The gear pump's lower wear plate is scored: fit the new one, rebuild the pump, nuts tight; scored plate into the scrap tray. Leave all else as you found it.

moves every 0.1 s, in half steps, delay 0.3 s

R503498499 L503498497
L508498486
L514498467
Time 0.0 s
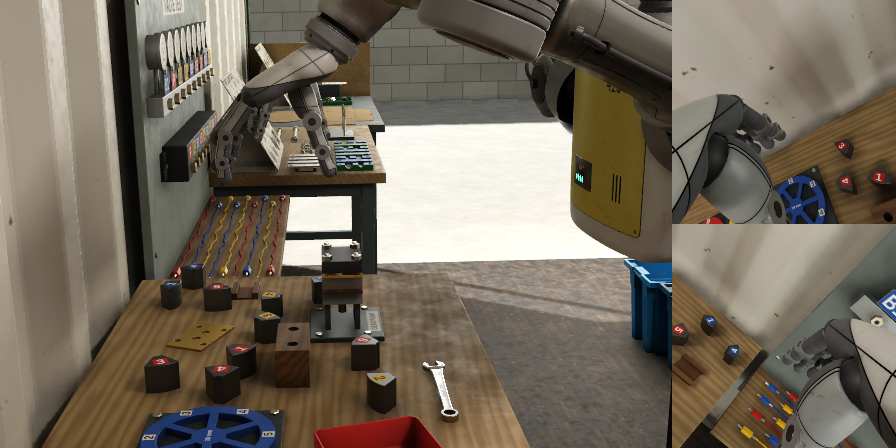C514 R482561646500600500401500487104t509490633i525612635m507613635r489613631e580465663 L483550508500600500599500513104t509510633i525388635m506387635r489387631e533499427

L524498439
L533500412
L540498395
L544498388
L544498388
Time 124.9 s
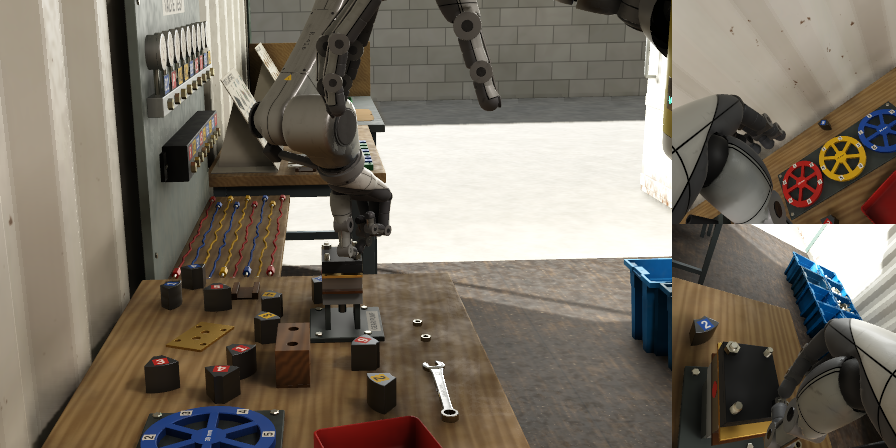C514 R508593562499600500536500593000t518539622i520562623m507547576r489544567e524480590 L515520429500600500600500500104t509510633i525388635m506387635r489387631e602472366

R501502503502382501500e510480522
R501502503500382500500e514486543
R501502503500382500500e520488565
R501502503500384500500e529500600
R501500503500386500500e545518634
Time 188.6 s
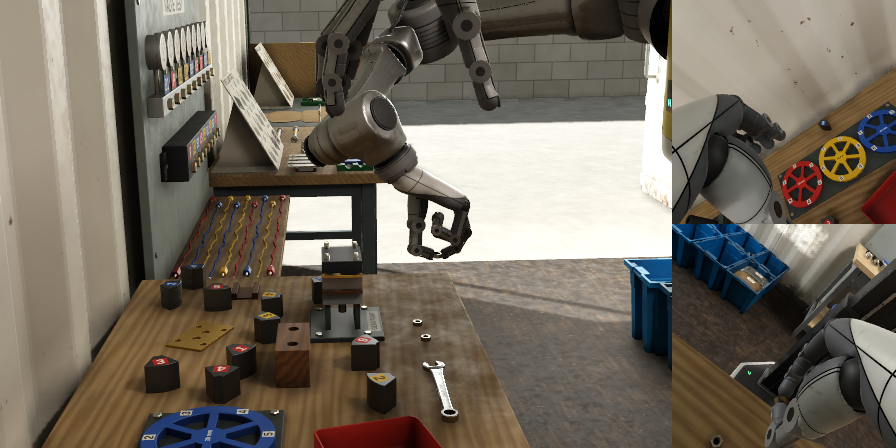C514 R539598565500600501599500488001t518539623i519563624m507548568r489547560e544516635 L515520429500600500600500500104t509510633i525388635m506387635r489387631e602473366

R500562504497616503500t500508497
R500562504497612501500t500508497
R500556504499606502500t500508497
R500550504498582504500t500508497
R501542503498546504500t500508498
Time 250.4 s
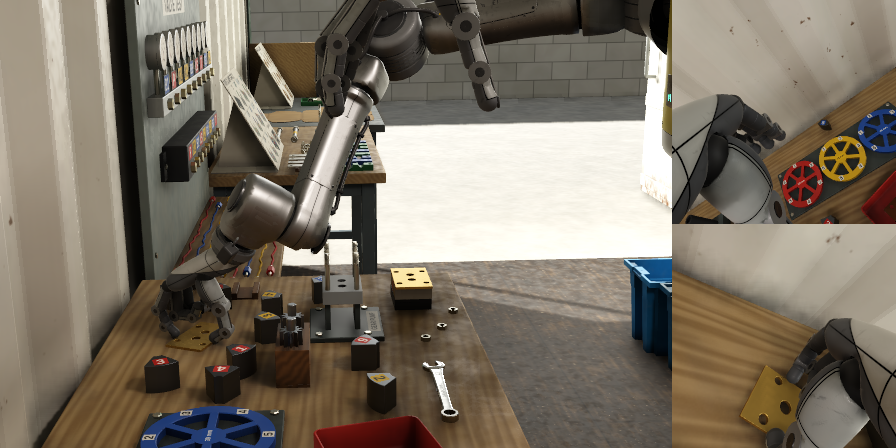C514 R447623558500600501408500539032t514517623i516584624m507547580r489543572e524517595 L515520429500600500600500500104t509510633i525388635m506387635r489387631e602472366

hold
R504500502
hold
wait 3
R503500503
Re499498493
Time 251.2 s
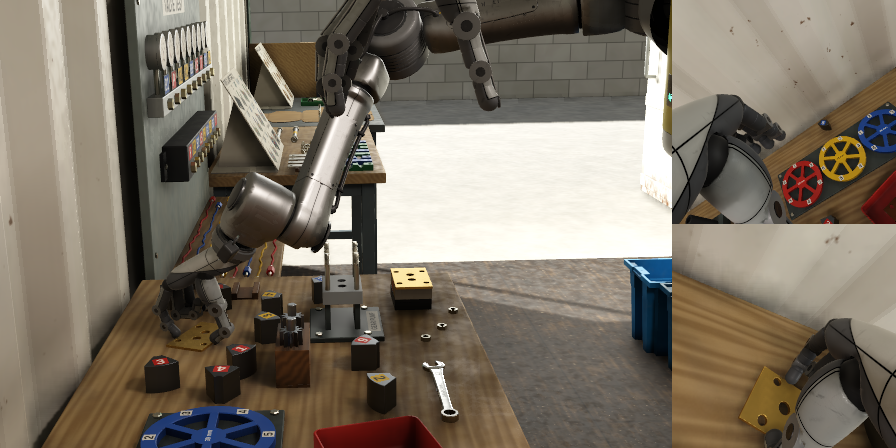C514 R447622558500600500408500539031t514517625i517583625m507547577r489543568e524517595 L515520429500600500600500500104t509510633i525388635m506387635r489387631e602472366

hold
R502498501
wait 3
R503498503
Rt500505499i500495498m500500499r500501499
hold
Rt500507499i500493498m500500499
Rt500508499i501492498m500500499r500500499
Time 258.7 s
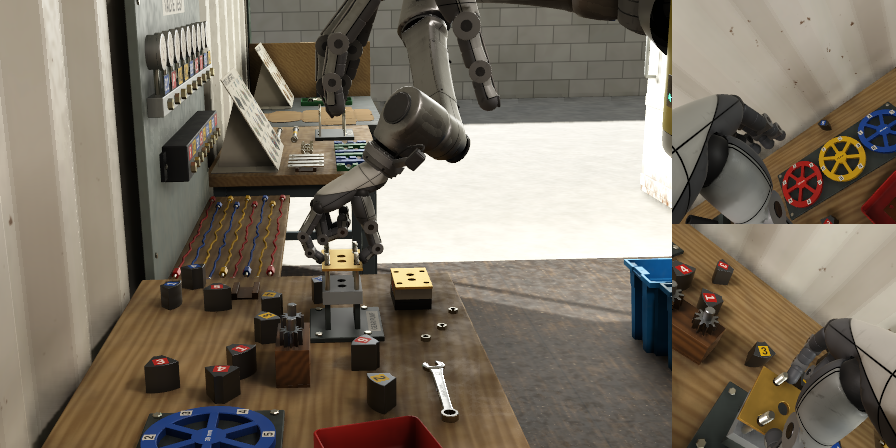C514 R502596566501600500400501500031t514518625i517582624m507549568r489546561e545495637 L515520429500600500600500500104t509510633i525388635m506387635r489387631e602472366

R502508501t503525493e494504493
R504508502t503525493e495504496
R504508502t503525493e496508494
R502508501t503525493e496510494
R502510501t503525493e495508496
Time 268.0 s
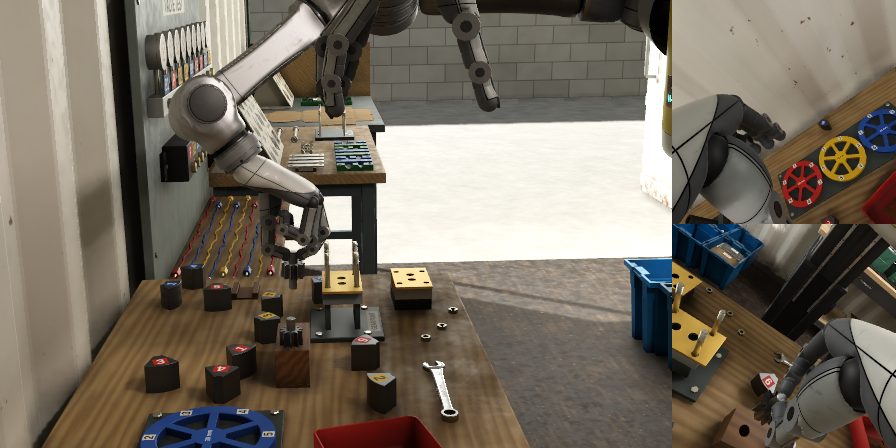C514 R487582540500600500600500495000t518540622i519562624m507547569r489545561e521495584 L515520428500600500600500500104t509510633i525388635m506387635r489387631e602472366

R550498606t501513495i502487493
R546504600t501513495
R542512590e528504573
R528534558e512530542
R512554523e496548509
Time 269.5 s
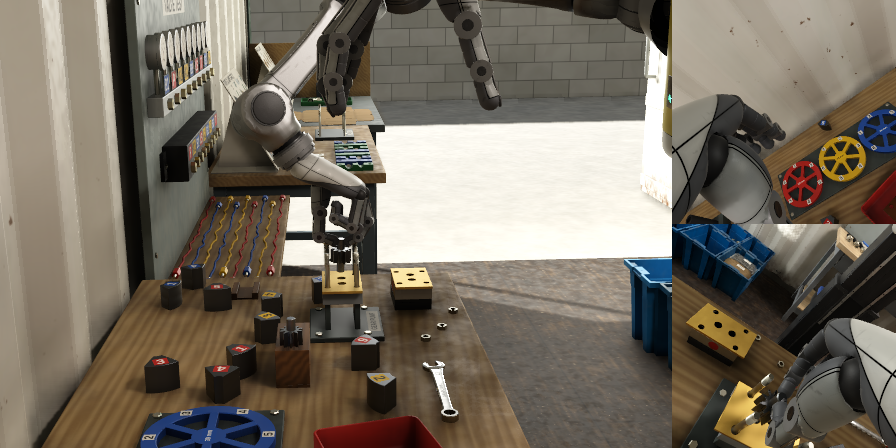C514 R502592573500600500600500496000t518540622i519562624m507549568r489547560e529492612 L515520429500600500600500500104t509510633i525388635m506387635r489387631e602472366

R502508501
R502506501
R504506502500500500500
R504506502
R501508503
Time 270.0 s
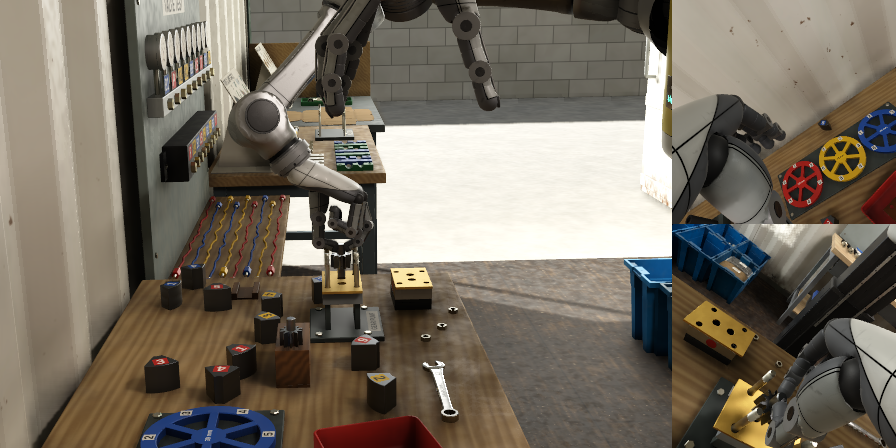C514 R502594572504600498600496496000t518540622i519562624m507549568r489547560e529496612 L515520429500600500600500500104t509510633i525388635m506387635r489387631e602472366

R501510503
R504510502
R504510502
R502508501
R502504501
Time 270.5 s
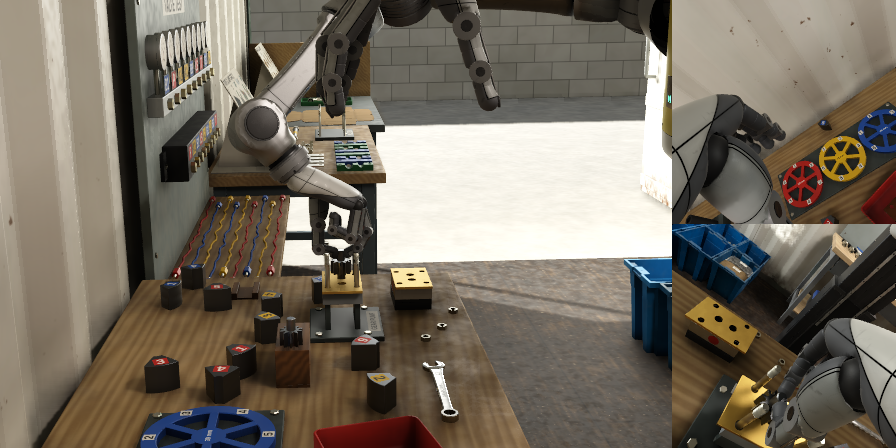C514 R502597572504600498600496496000t518540622i519562624m507549568r489547560e528498611 L515520429500600500600500500104t509510633i525388635m506387635r489387631e602472366

hold
hold
Rt501507498i501493497
Rt500501500i500499500
Rt500499500i500501500
hold
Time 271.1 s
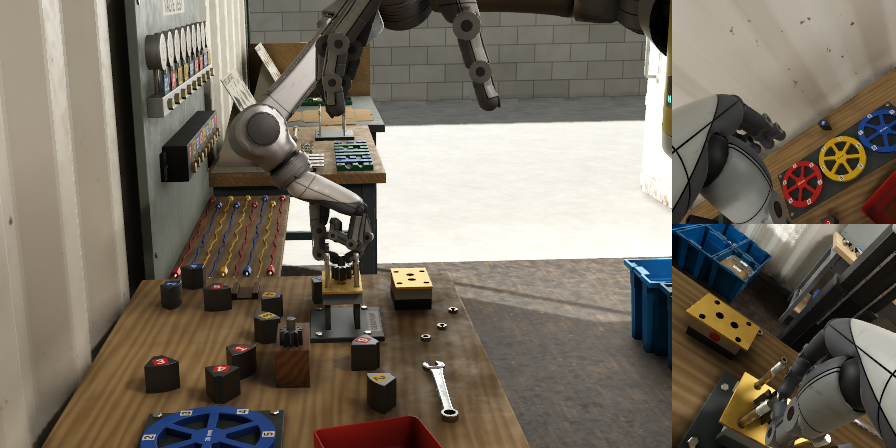C514 R502599572504600498600496496000t518540622i519562624m507549568r489547560e528499611 L515520429500600500600500500104t509510633i525388635m506387635r489387631e602472366

Rt500499499i500500499
Ri500501499
Rt499495500i499505500m500500501
Rt499493500i499506500m500499506r500498505
Rt499495500i499504500m500498508r500497507
Rm500498508r500497507
R503488503m500500506r500499506
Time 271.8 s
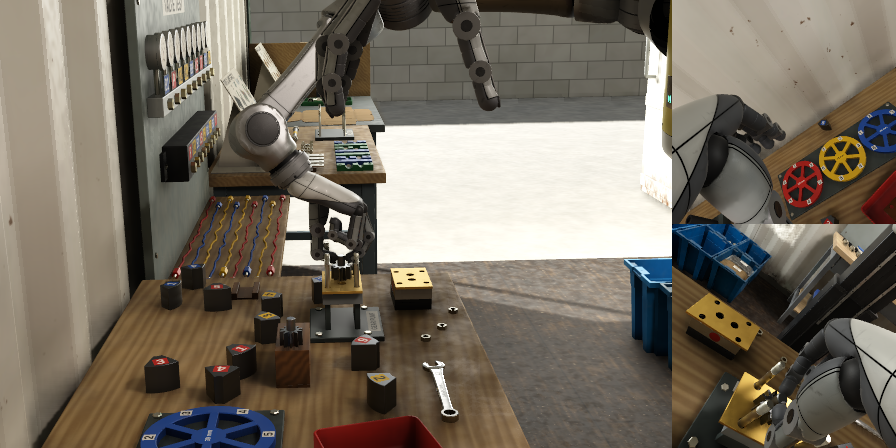C514 R502599572504600498600496496006t517536622i519567624m507549568r489547561e528499611 L515520429500600500600500500104t509510633i525388635m506387635r489387631e602472366

R503468503500502500500m500500504
R500454496500524500500
R497454481500562500500m500500502r500500501
R491466466502594501500
R485480448499610502500e524492545
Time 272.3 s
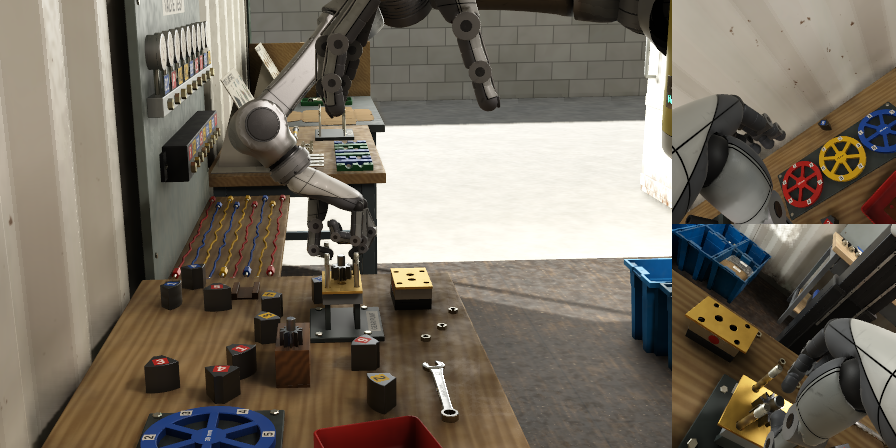C514 R502596572504600498600496495010t517532622i518570624m507547579r489543570e529497612 L515520429500600500600500500104t509510633i525388635m506387635r489387631e602472366

R480490435499614502500e525496543
R476494429499616502500e523498538
R478498425499616502500e520494530
R476498424499616502500e513484516
R476498424499616502500e501470494
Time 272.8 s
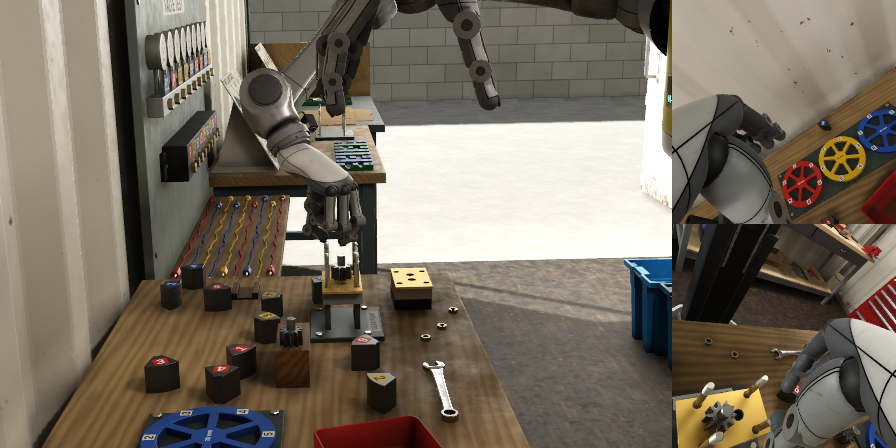C514 R498588559501600499558498419010t517532622i518570624m507547580r489543571e536492624 L515520429500600500600500500104t509510633i525388635m506387635r489387631e602472366

R476498424499616502500e481456457
R480502426499616502500e467442420
R479506428498616504500e457440386
R482520445501616503500e457476386
R485524454501612503500e462532416
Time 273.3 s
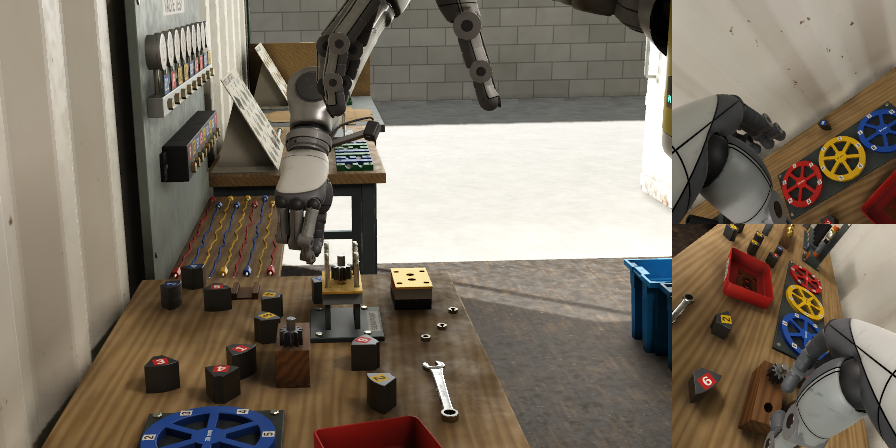C514 R490588540500600500459500409010t517532622i518570624m507547580r489543571e534481617 L515520429500600500600500500104t509510633i525388635m506387635r489387631e602472366

R494532473502596501500e468570447
R502534490502572501500e476568464
R503524499502544501500e485542470
hold
hold
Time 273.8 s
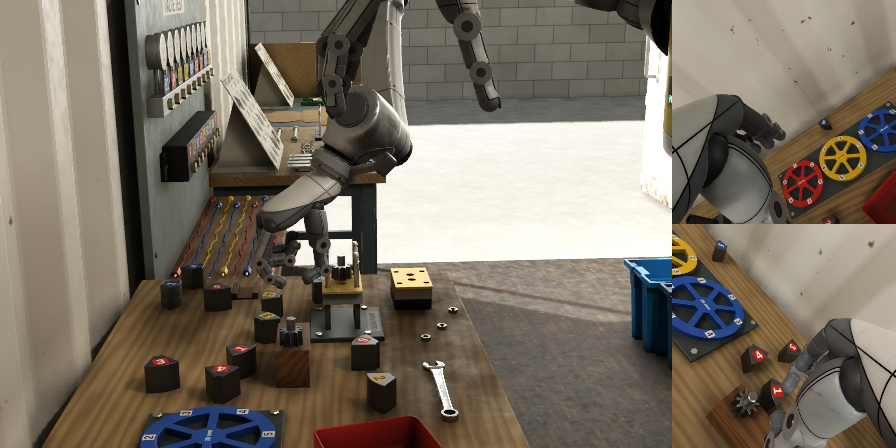C514 R486593527501600499403501475010t517532622i518570624m507547580r489543571e526483600 L515520428500600500600500500104t509510633i525388635m506387635r489387631e602472366

R504500500
hold
hold
hold
R501498503500502500500
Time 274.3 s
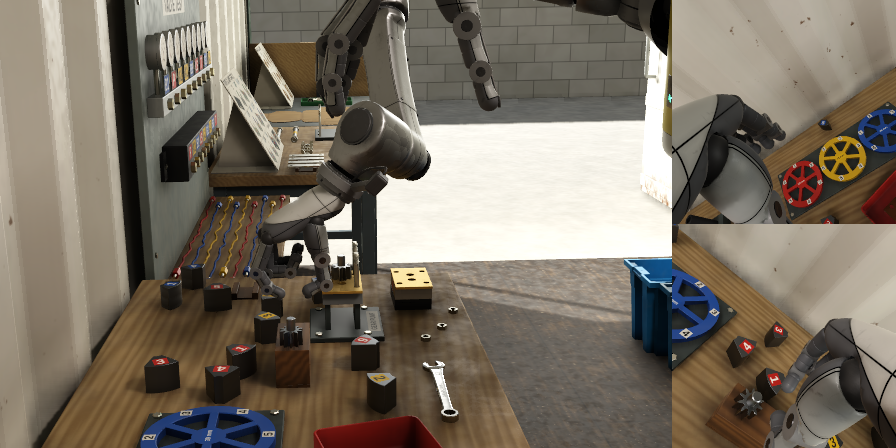C514 R486596527501600500400501494010t517532622i518570624m507547580r489543571e524489596 L515520429500600500600500500104t509510633i525388635m506387635r489387631e602472366

R501498503
hold
hold
hold
R497514486500498500500
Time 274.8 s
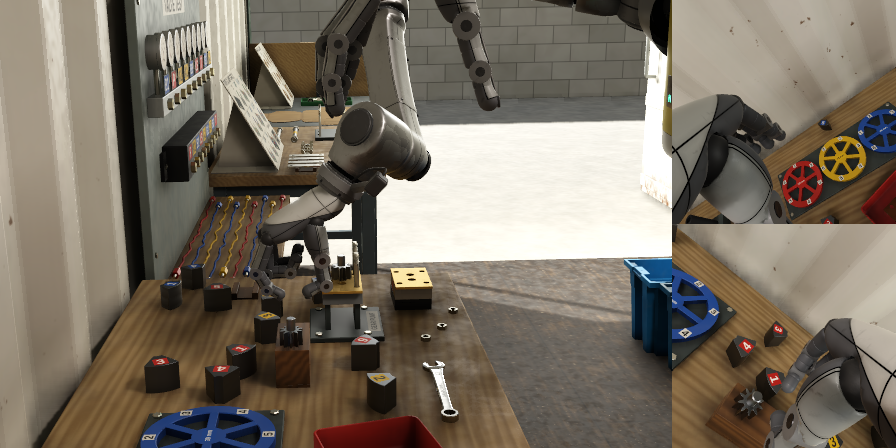C514 R486596527501600500400501494010t517532622i518570624m507547580r489543571e524489596 L515520429500600500600500500104t509510633i525388635m506387635r489387631e602472366

R493528471
R495536476
R499532491
R504518502
R502504505499500502500
hold
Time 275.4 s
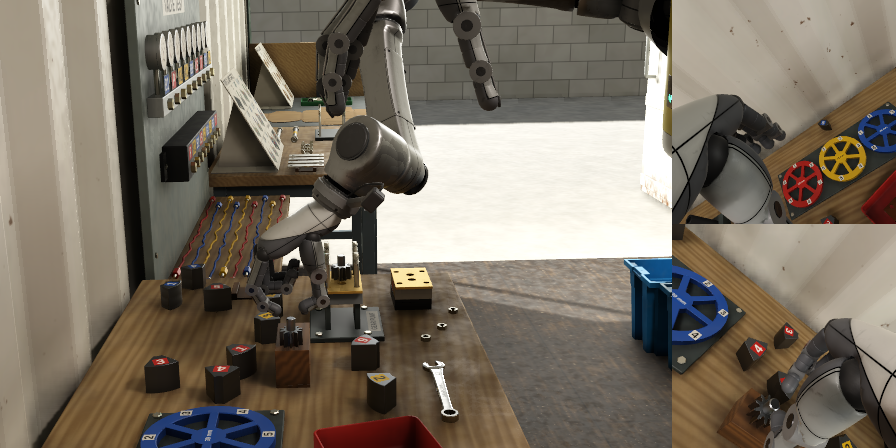C514 R485602522501600500400501494010t517532622i518570624m507547580r489543571e523495592 L515520429500600500600500500104t509510633i525388635m506387635r489387631e602472366

hold
Rt500501500i500498500
Rt501504500i501495500
hold
Rt501504500i501495500
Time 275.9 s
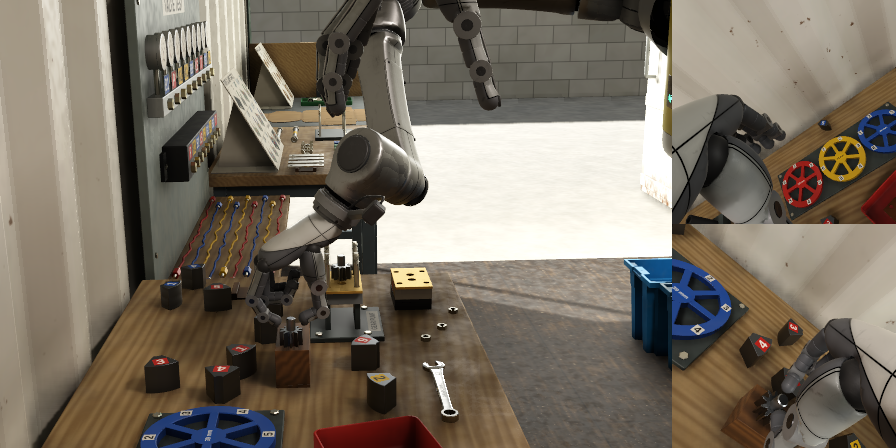C514 R485604523500600500400500494010t517532622i518570624m507547580r489543571e523496592 L515520429500600500600500500104t509510633i525388635m506387635r489387631e602472366

Rt500504500i500495500
Ri500495500
Rt500499500i500498500
Rt500504499i501496498m500500499r500500499
Rt501509497i502491495m500500497r500500497
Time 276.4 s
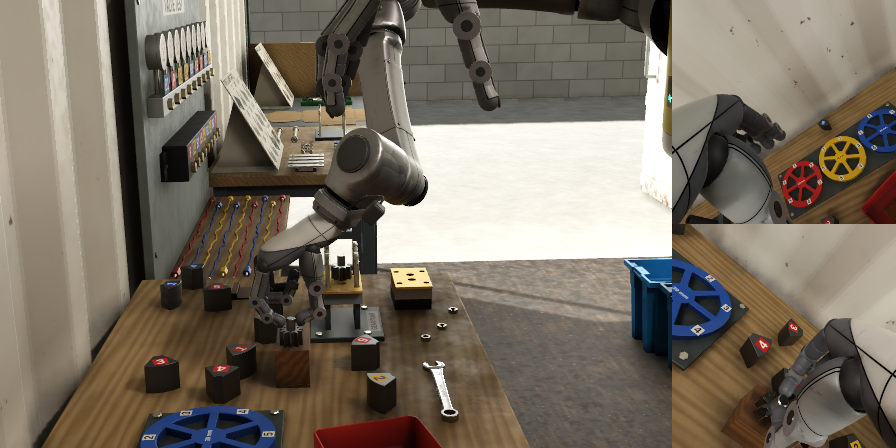C514 R485604523500600500400500493001t517537622i519563624m507547580r489543571e523496592 L515520429500600500600500500104t509510633i525388635m506387635r489387631e602472366

Rt501514495i502487493m500500496
R502496501t501512495r500500497
R502484501t501513496m500500497r500500497
R502470501t501512496m500500497r500500497e502474496
R503460503t501512496m500500497r500500497e502464494
R504454502t501512496m500500497r500501497
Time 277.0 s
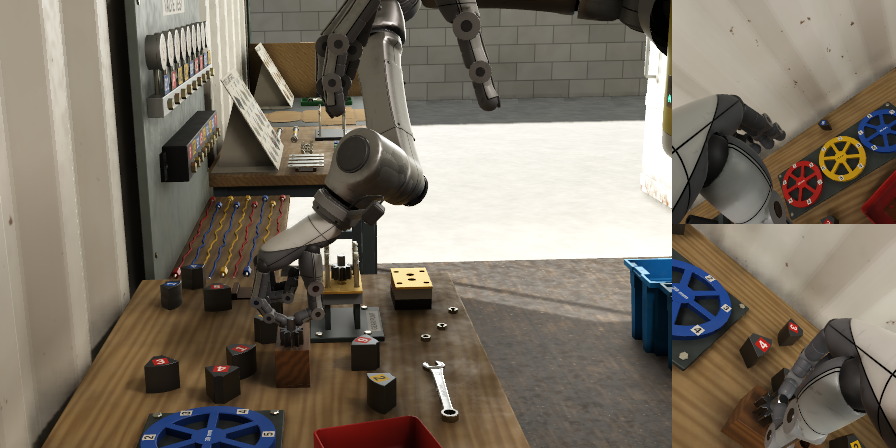C514 R485604523500600500400500494000t518539621i519561623m507547576r489543568e523496592 L515520429500600500600500500104t509510633i525388635m506387635r489387631e602472366

R502450501t501512496m500500497r500501497
R504450502t501512496m500500497r500501497
R501434503t501512496m500500497r500501498e510446502
R503418508500502500500t501512496m500501497e515430504
R514412534500506500500t501512496r500502499e526426531
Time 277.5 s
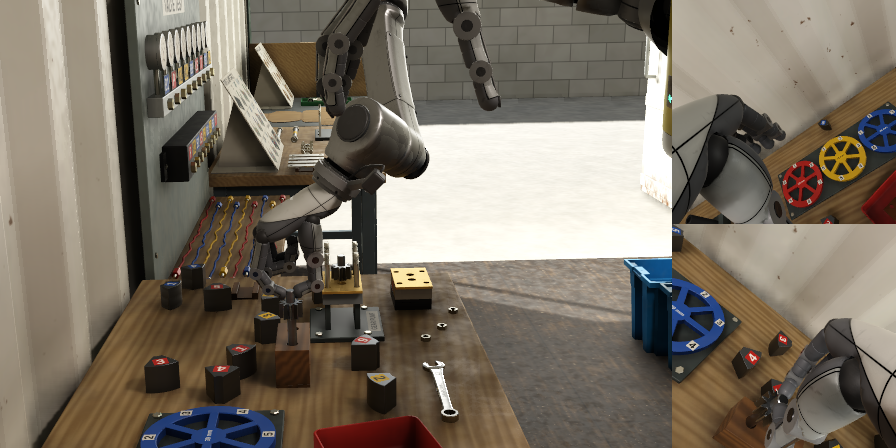C514 R485592523500600500400500494000t518539622i519561623m507547571r489545562e524486593 L515520429500600500600500500104t509510633i525388635m506387635r489387631e602472366

R528422566500506500500t501512496m500501499e536436559
R540448595500506500500t501512496e541456581
R543474612500506500500t501512496e546480596
R545492619501506498500t501512495e551514613
R545498619501506498500t501512495
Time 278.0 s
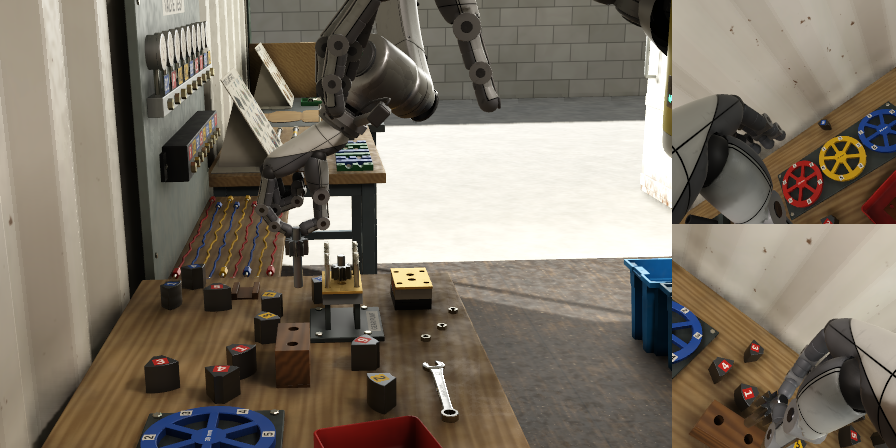C514 R489573534499600500400499497000t518539622i519561623m507548568r489547560e532469605 L515520429500600500600500500104t509510633i525388635m506387635r489387631e602472366

R546502616501506498500t500512496
R544506606500506500500t500512496e570530602
R531530570502504501500t500512496e540548565
R514556532t500512496e501554522
R501562507t500512496
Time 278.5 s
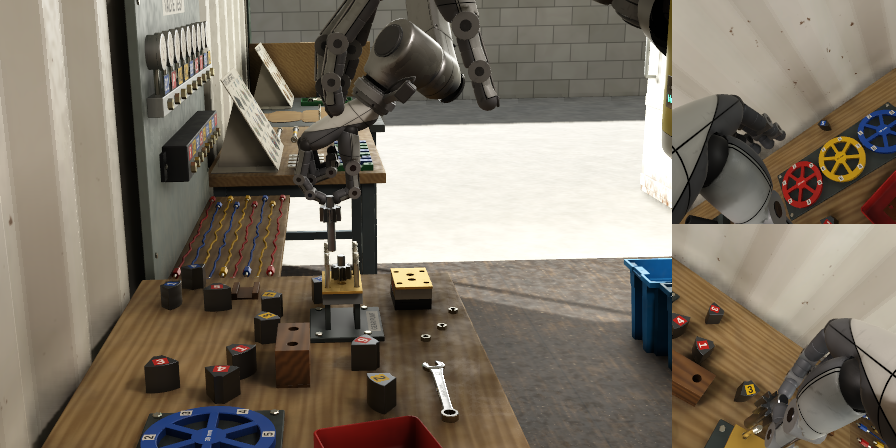C514 R499572561500600500400500502000t518539622i519561623m507548568r489547560e545471630 L515520429500600500600500500104t509510633i525388635m506387635r489387631e602472366

R498550499t500512495
R501530498t500512495
Rt500512495
Rt500512496
Rt500512496
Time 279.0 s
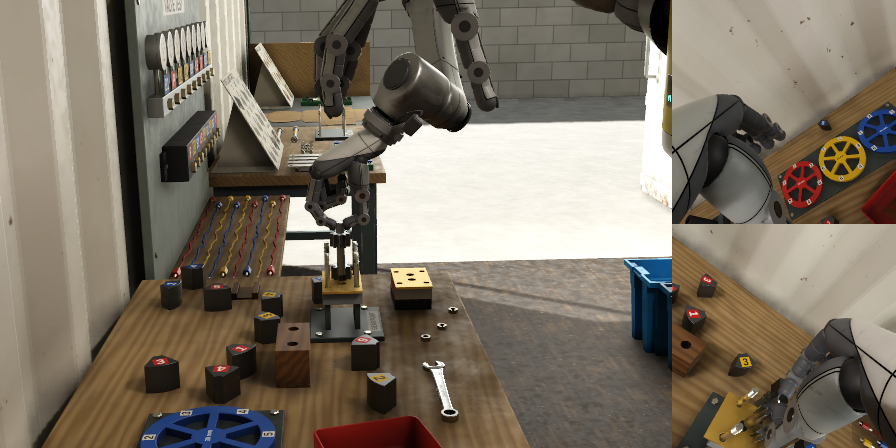C514 R502585568500600501400500504000t518539622i519561623m507548568r489547560e548484638 L515520429500600500600500500104t509510633i525388635m506387635r489387631e602472366

Rt500512496
R502498501t500512496
R502500501498500499500t500512496
R501504503494500498500t500512495
R503508503494498498500t500512495
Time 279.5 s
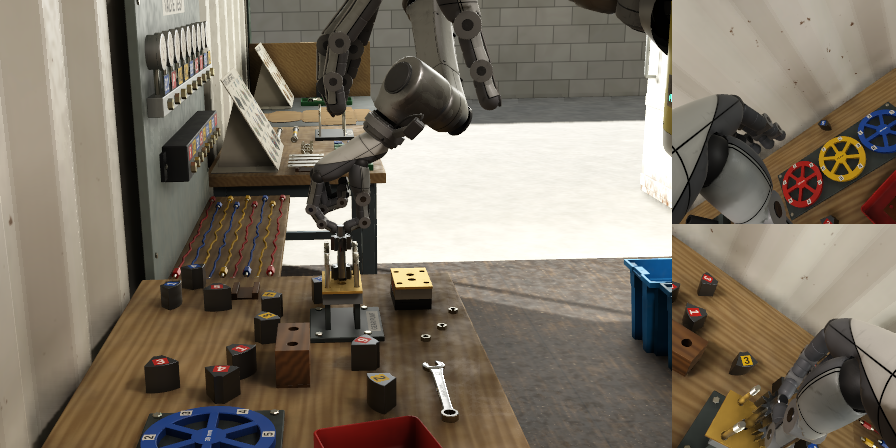C514 R502585568500600500400500504000t518539622i519561623m507548568r489547560e548485638 L515520429500600500600500500104t509510633i525388635m506387635r489387631e602472366

R503508503496498498500t500512495
R501506503496500498500t500512496
R499504502t500512496
R502506501500500500500t500512496
R504508500t500512496
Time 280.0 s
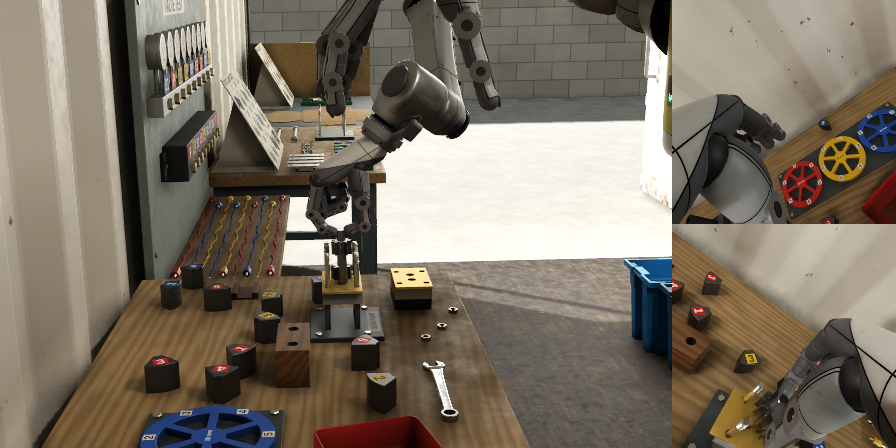C514 R502587568501600497400501503000t518539621i519561623m507548568r489547560e549486639 L515520429500600500600500500104t509510633i525388635m506387635r489387631e602472366

R504512500t500512496
R504516502t500512496
R503496503t500512496
Rt500512496
Rt500508497i501492497
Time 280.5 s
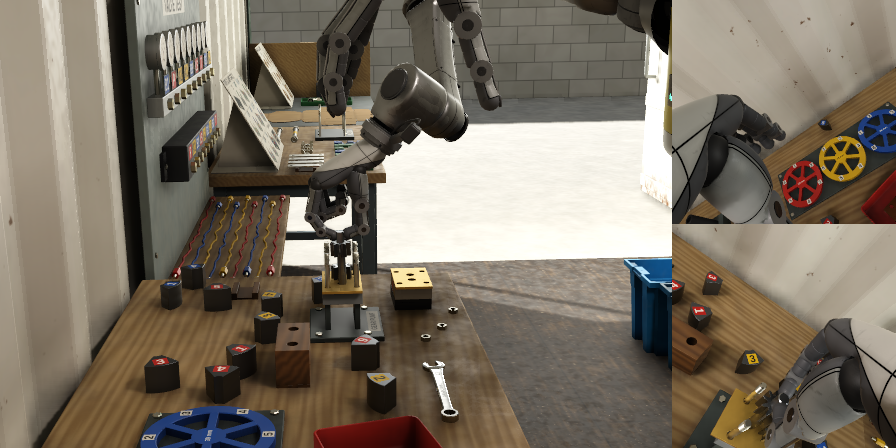C514 R502588567501600497400501503000t518539621i519561622m507548568r489547560e548488639 L515520429500600500600500500104t509510633i525388635m506387635r489387631e602472366

Rt500508497
Rt500509497
Rt501510497i502492496
R502496501t500508497i501493497m500501498r499500499
R502486501t500498502i500502503m499499512r500497511
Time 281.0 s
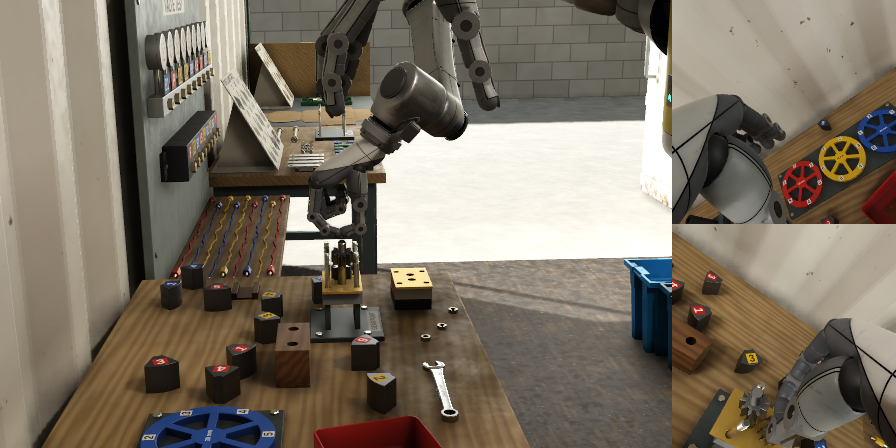C514 R502588568502600497400502503000t519544621i520555621m507548568r489547560e549487639 L515520429500600500600500500104t509510633i525388635m506387635r489387631e602472366

R504484502t500500501i499501502
R504490502t500498501i500503501
Rt500503498i500498498m500501503r500500502
Rt501508496i501492495m500500497r500500497
Rt502513495i502487493
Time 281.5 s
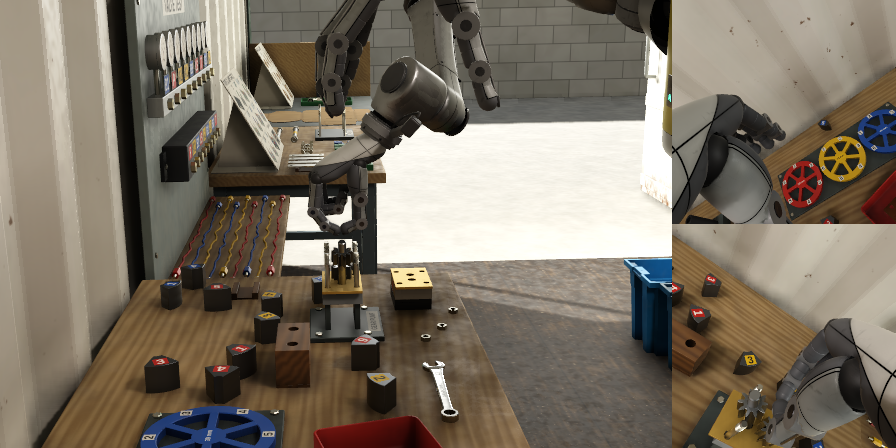C514 R502586568502600497400502503000t518543622i520557624m507547578r489544570e549486640 L515520429500600500600500500104t509510633i525388635m506387635r489387631e602472366

Rt502509497i502491496m500500497r500500497
R502498501t501502499i500498499m500500497r500500497
Rt500499500i498501500m500500497r500500497
Rt500499500m500500497r500500497
R503498499m500501497r500501498
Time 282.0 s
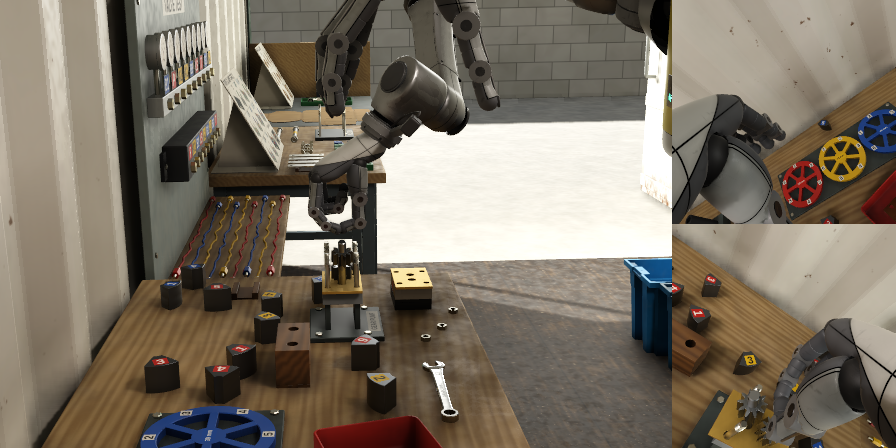C514 R502586568502600497400502503000t519545621i522556623m507547576r489544567e549485640 L515520429500600500600500500104t509510633i525388635m506387635r489387631e602472366

Rm500501499
R502498501t501505498i501495497r500501501
Rt501507497i501493496m500500501r500500501
Rt500502499i500498498m500499502r500500502
Rt499492501i499508501m500499505r500499504
Rt498486502i498515502m500500502r500499506
Rt498487501i498515502m500500502
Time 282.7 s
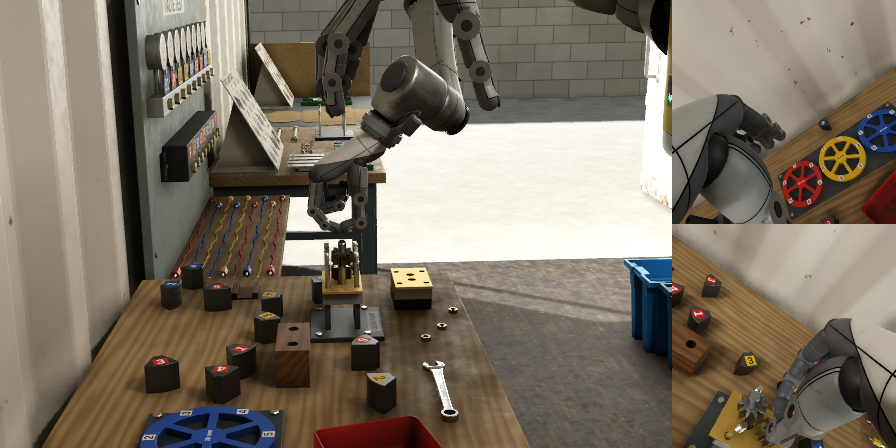C514 R502585567502600497400502503000t519544621i521556622m507548572r489545565e549485640 L515520429500600500600500500104t509510633i525388635m506387635r489387631e602472366

Ri498508501m500500504
Rt500498500
hold
Ri500499500
R503498497506504502500
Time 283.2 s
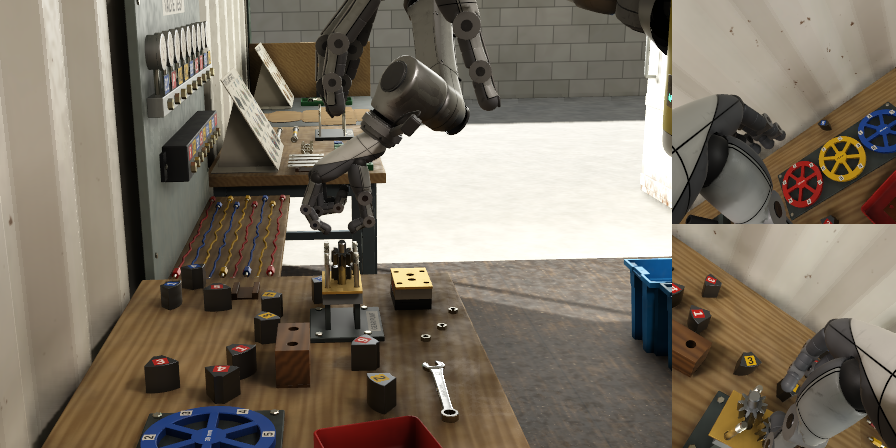C514 R502585568502600497400502503013t516530622i518572624m507547578r489544571e549485640 L515520429500600500600500500104t509510633i525388635m506387635r489387631e602472366

R504498491514512504500
R504498480524518506500t500501500
R505500474529524508500e429502407
R504498471534526508500e426500392
R505500474533524505500e435502392
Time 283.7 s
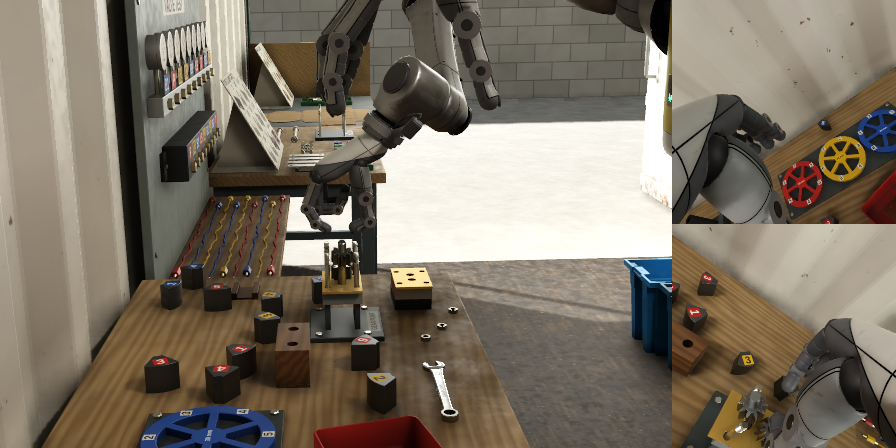C514 R502585567500600503400500508012t516531622i518571624m507547580r489544571e543486633 L515520429500600500600500500104t509510633i525388635m506387635r489387631e602472366

R505506483526518505500
R505512493518512503500
R503516503508506501500
R501518507
R501512507
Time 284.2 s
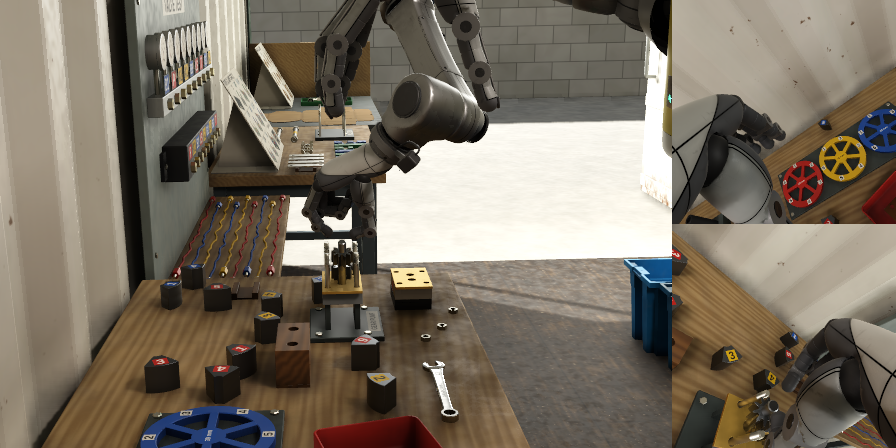C514 R502586561497596528404490526011t517531622i518571624m507547580r489544571e530487611 L515520428500600500600500500104t509510633i525388635m506387635r489387631e602472366

hold
hold
hold
Rt500502500i500499500
Rt501505500i501495500
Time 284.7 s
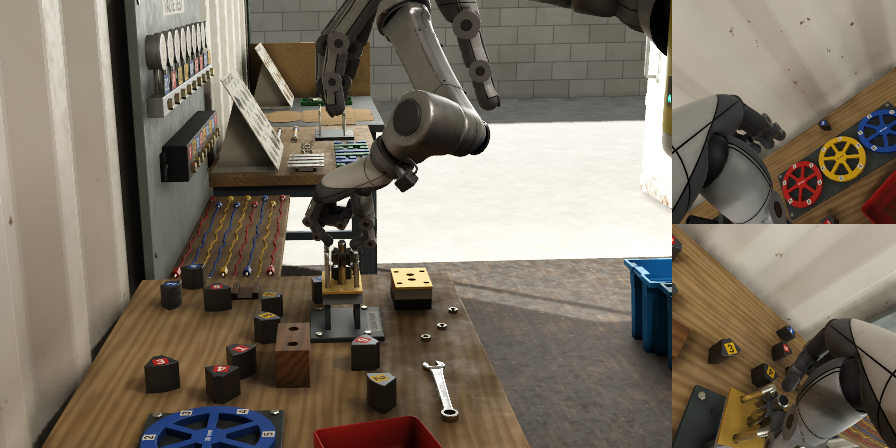C514 R502589562498595530404489527011t517531622i518571624m507547580r489544571e529489611 L515520429500600500600500500104t509510633i525388635m506387635r489387631e602472366

R502500501
Rt501505500i501495500
Rt501505500i500495500
Rt501505500
Rt501505500i500495500
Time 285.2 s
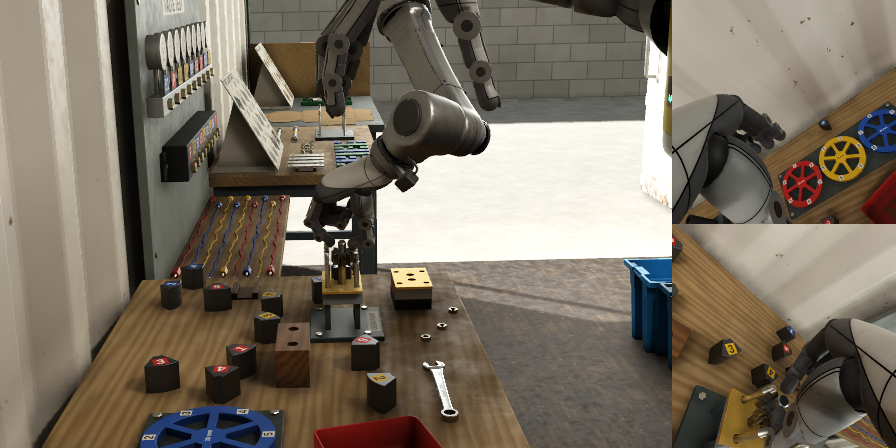C514 R502589562498595530404489527005t517536622i519567624m507547580r489544571e529490610 L515520429500600500600500500104t509510633i525388635m506387635r489387631e602472366

Rt501505500i501495500
Rt501505500i501495499
Ri501495499
Rt500505498i500494497m500500499r500500499
Rt501510496i502489495m500500497r500500497
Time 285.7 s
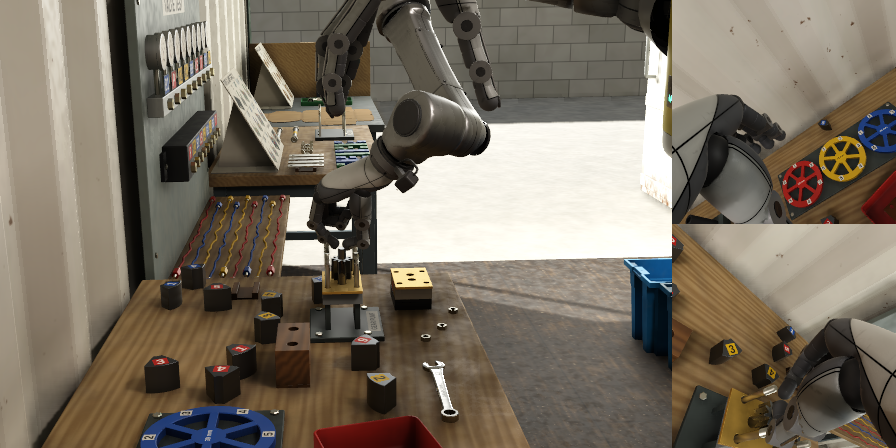C514 R502589562498595530404489527000t518543622i519560624m507547580r489544571e529490610 L515520429500600500600500500104t509510633i525388635m506387635r489387631e602472366

Rt501514494i502486492m500500496
Rt501508497i501493496r500500497
Rt500501499i498499499m500500497r500500497
Rm500500497r500500497
Rt500501499m500500497r500501497
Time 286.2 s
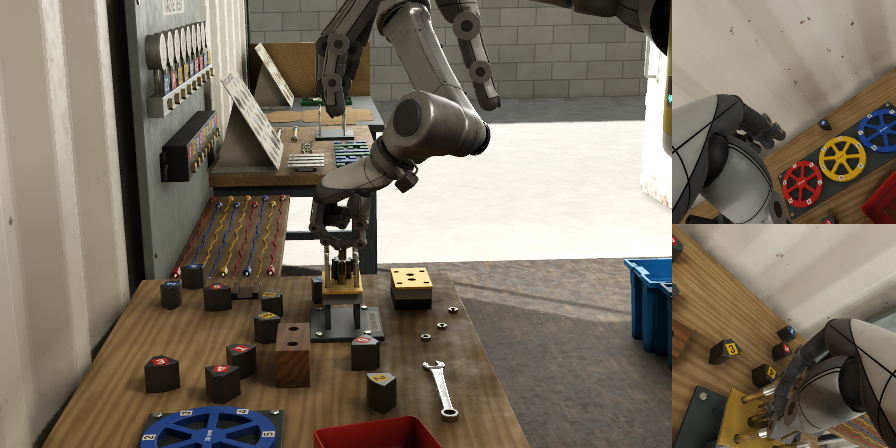C514 R502589562498595530404489527000t519547622i524556624m507547576r489544568e529490610 L515520429500600500600500500104t509510633i525388635m506387635r489387631e602472366

Rm500501498
Rr500501500
Rm500500501
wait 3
Rt500500499i500500499r500499501
Rt499494500i499505500m500500502r500499503
Rt498488500i499511500r500499505
Rt498488501i498512501m500500502r500499505
Rm500500502
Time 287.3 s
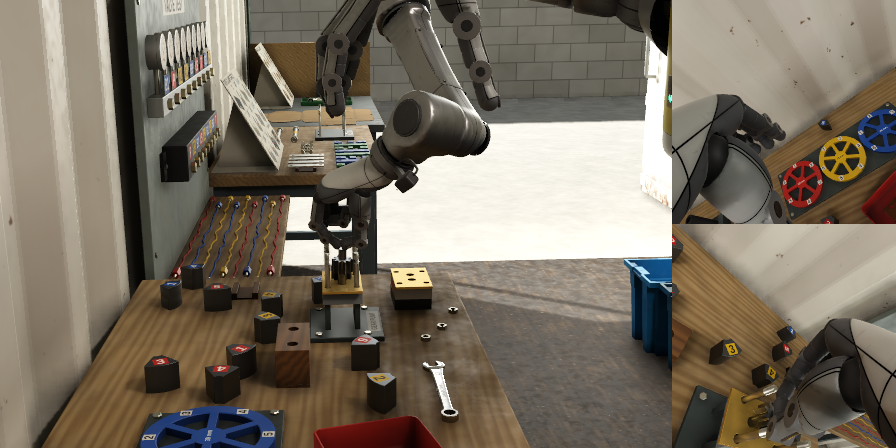C514 R502589562498595530404489527000t519544621i520558623m507547574r489544565e529490610 L515520429500600500600500500104t509510633i525388635m506387635r489387631e602472366

Ri499503500m500500505
R502498505498500499500
R503498508494498499500i500499500
R503498512485498500500t500501500i500499500
R503498519477496499500
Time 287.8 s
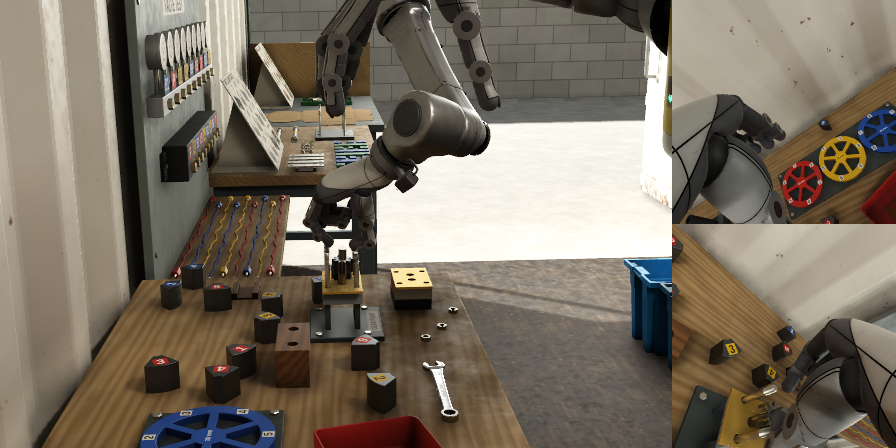C514 R502589562498595530404489527011t517532622i518571624m507547579r489543571e529489611 L515520429500600500600500500104t509510633i525388635m506387635r489387631e602472366

R501500522473494497500e537494566
R501500522471494496500
R503502519473496497500
R502506516479496498500
R502512512486498498500
